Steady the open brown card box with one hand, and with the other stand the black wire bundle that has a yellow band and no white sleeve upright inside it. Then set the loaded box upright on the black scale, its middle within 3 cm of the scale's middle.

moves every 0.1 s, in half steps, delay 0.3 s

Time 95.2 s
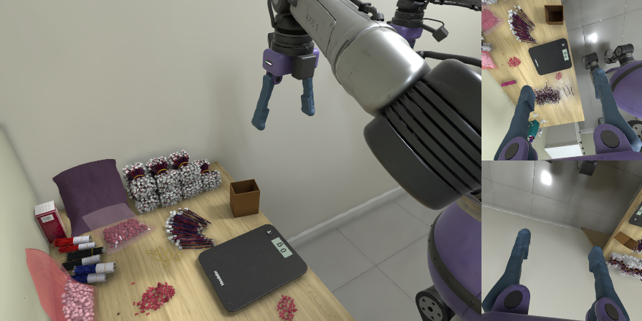C536 R599578451500600500413500450100e677535463 L519574381500600500587500550100e539536305

hold
R496504498498504502500 L496508508500502500500
R490508494492508504500 L489522522500506500500
R484514489486514505500 L481536537500510500500
R478518487482520509500 L476548549500512500500
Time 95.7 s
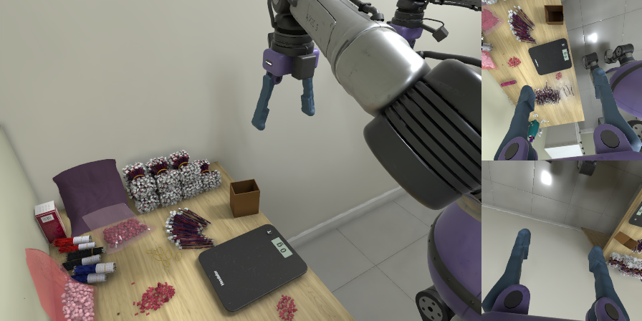C536 R598578451500600500413500451100e677535463 L519574381500600500587500549100e539536305

R475522485480522511500 L472556557500514500500
R473524483478524511500 L470562561502516500500
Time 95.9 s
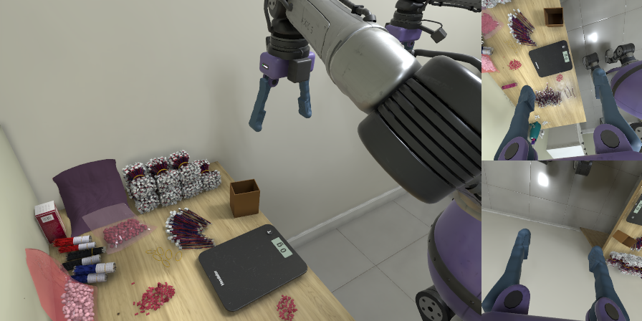C536 R597579450498600496411496454100e677535463 L517577384500600500588500547100e538535307

R471524481476526511500 L468564565502516500500
R471524481476526511500 L468564565502516502500
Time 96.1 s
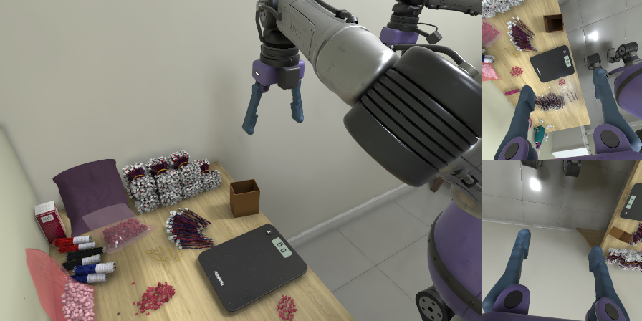C536 R595581449494599489408490462100e677538465 L514582390500600500591500542100e536535312

R471524483476524511500 L470560561502516502500
R471524483476524511500 L474552555502514500500
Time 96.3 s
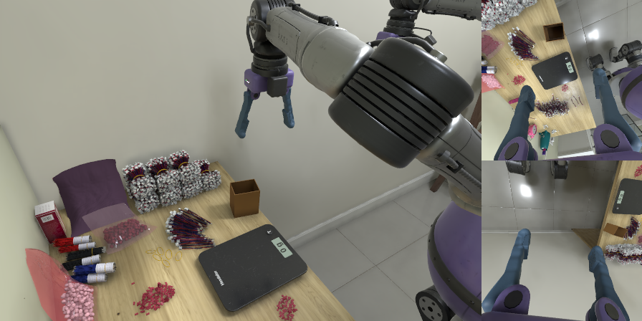C536 R591584447488598481405483472100e677540466 L511589397501600500593500537100e534535318

R471522483476526511500 L478542545502512500500
R473522483476526511500 L483532533502508500500
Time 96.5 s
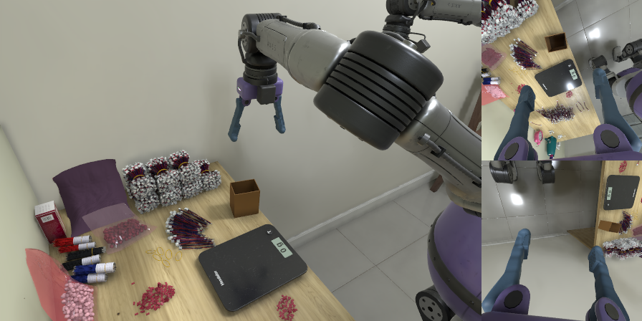C536 R588587445482595474404477484100e677543468 L507596404500600499595500531100e532535326

R473522481477526513500 L491520520502504502500
R471522483477526513500e511522514 L498508506500502502500
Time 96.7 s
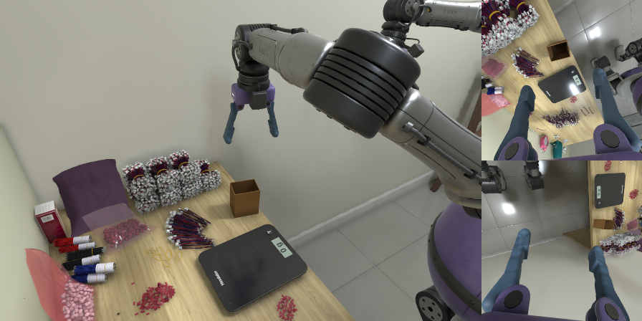C536 R585589443475591467404472495100e677547470 L505602410501600499597500526100e530536333

R473520485478524511500 L500500500
R475520485480520509500
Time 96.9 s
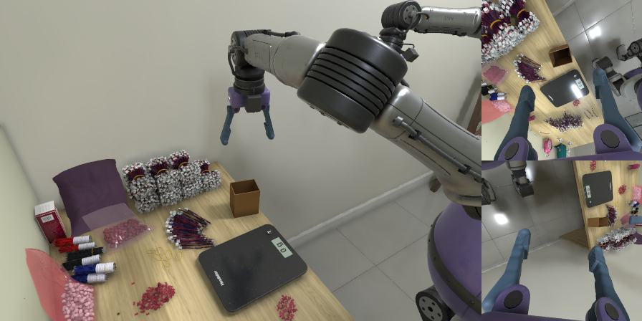C536 R582592441468587462405468507100e678550472 L503605413501600500597500524100e529537337

R480516489484516507500
R486512493488514506500
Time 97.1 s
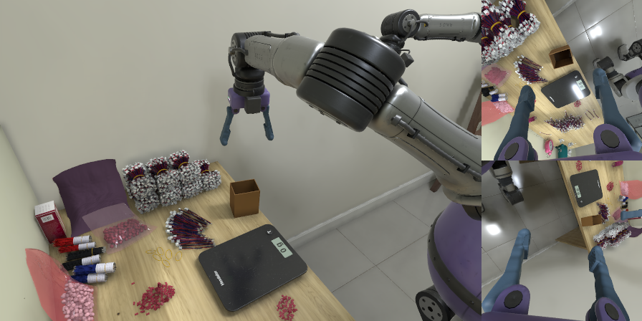C536 R578594439460582458408465519100e679553474 L503605413500600500597500523100e529537338

R492506496494508504500 L500500500
R496504496498502502500
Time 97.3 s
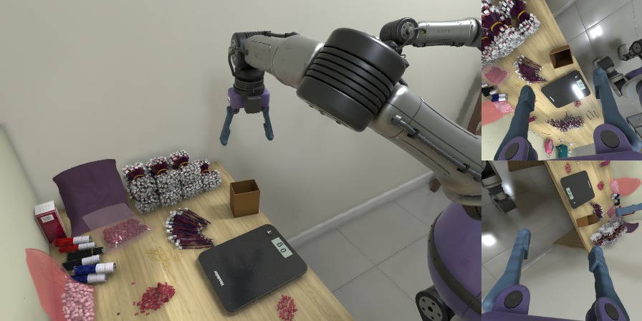C536 R576596437455577455411464529100e680555475 L503605413500600500597500523100e529537338

hold
R500500500
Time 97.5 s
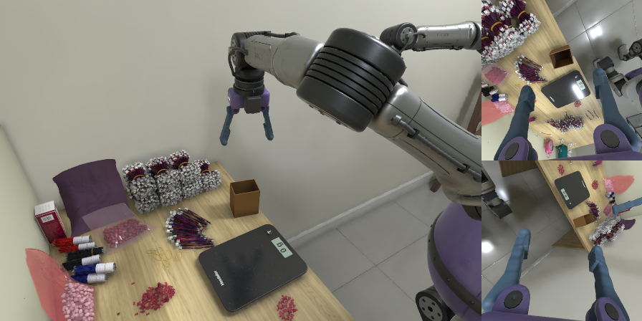C536 R575597437451575455413464534100e680557476 L503605413500600500597500523100e529537338

hold
R500502500 L500504500
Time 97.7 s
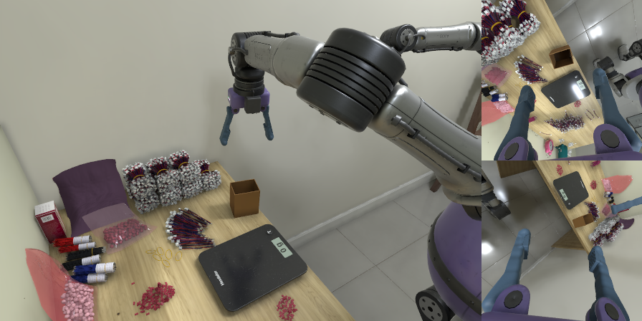C536 R574598437450574454414464535100e680558476 L503605413500600500597500523100e529537338

R500514500e502512500 L500514500e500512500
R500530500e502528500 L500530500e500528500
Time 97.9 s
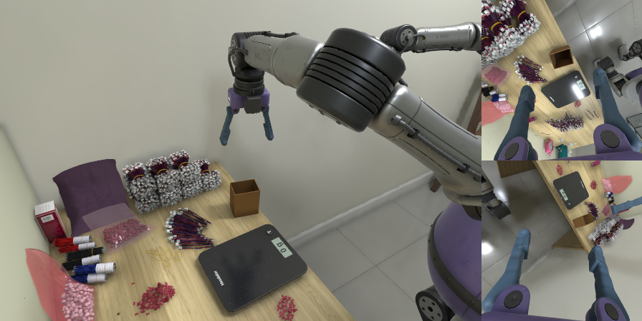C536 R574598437451574454414464535100e680558476 L503605413500600500597500523100e529537338

R500542500e502540500 L500542500e500538500
R500550502e500544502 L500550500e498542500
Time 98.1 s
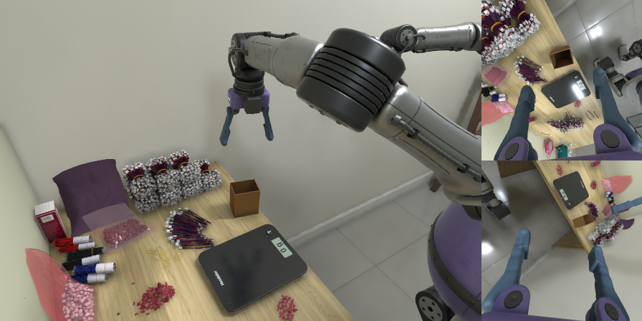C536 R574598437450574454414463535100e680558476 L503606413500600500597500523100e529537339

R500544500e500542502 L500542500e500540500
R500538500e500540500 L500540500e500540500
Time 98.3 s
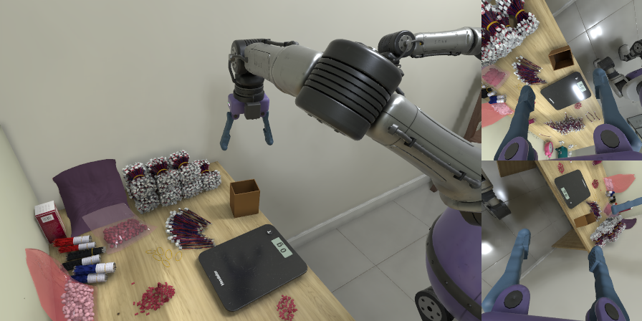C536 R574602436451574454414464535100e680561476 L503610413500600500597500523100e529540339

R500538500e500538500 L500538500e500540498
R500538500e500538500 L500540500e500540500
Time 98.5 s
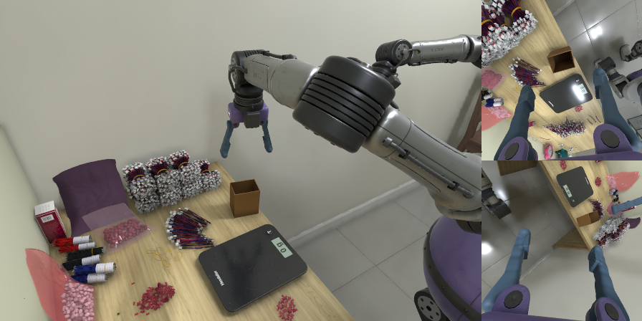C536 R574608437451574454413464535100e680566476 L503616413500600500597500523100e529545339

R500538500e500538500 L500538500e500538500
R500538500e500538500 L500538500e500538500
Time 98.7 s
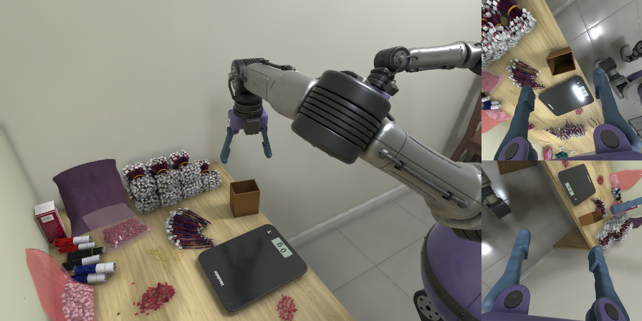C536 R574612437451574454414464535100e680570476 L503620413500600500597500523100e529549339

R500536500e500536500 L500534500e500536500
R500536500e500536500 L500534500e500536500
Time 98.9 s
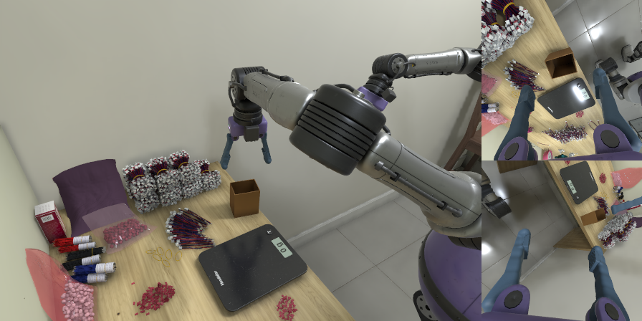C536 R574617437451574454414464535100e680574476 L503625413500600500597500523100e529554339

R500534500e500536500 L500534500e500536500
R500534500e500536500 L500534500e502536500
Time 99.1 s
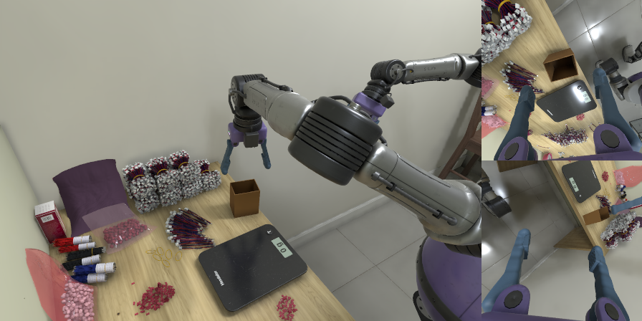C536 R574621437451574454414464535100e680579476 L503629413500600500597500523100e529558339

R500526500e500532498 L500528500e502536498
R500514500e500520498 L500514500e502522498
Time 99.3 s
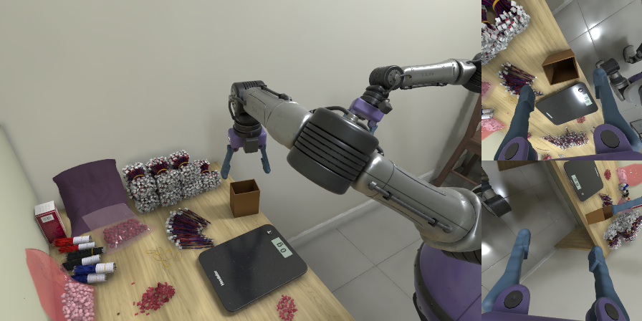C536 R574625437451574454414464535100e680583476 L503632413500600500597500523100e529562339

Le502506500
hold
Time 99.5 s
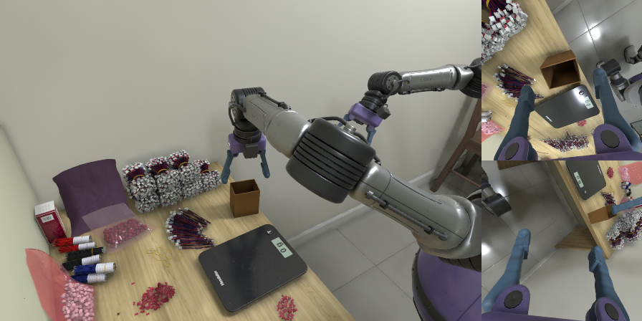C536 R574629437451574454414464535100e681587476 L503636413500600500597500523100e529566339

hold
L500512500
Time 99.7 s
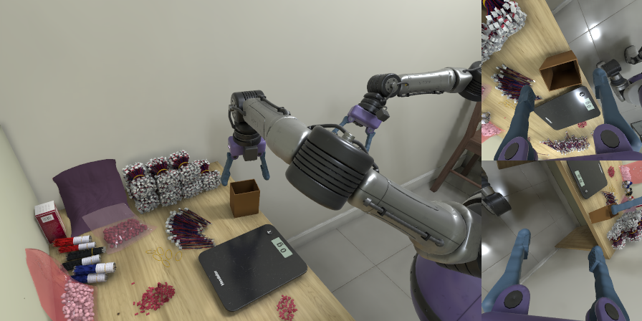C536 R574629437451574454414464535100e681589476 L503637413500600500597500523100e529569338

L500524500500500498496
L498532500
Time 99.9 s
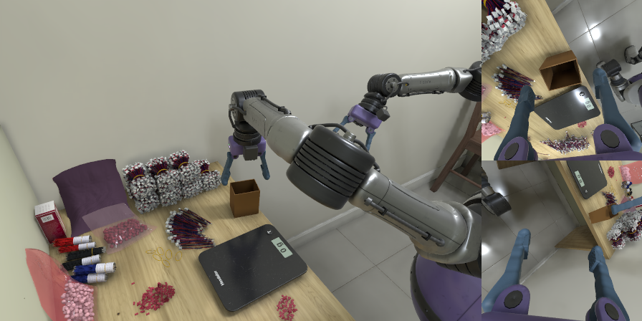C536 R574629437450574454414463535100e681589476 L503637413500600500597500523100e529569339

L498538500500500500493
R500500500 L500538500
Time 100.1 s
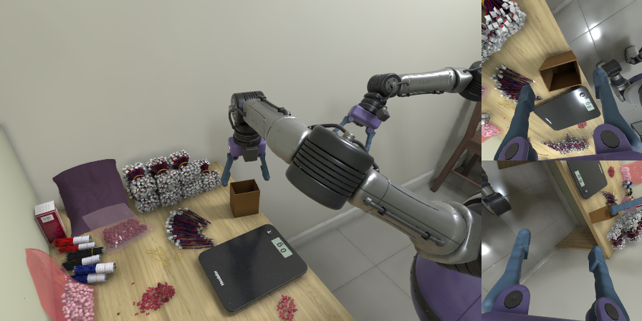C536 R574629437451574454414463535100e681589476 L503638413500600500597500523100e529569339

L500536500
L498528500
